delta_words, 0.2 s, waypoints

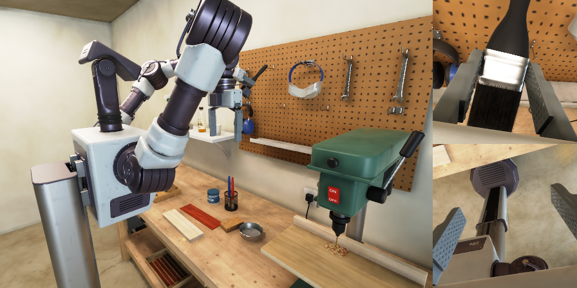R 23 141 684, 0 100 0, 65 0 -76, 104. L 169 -22 1167, 74 39 55, 56 10 -82, 50. Camera 705, -1 24 97, 100 3 0

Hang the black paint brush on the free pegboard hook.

R right 0 tipaway 0 L right 9 down 12 away 5 tipaway 3 ccw 1 tipright 5 close 9
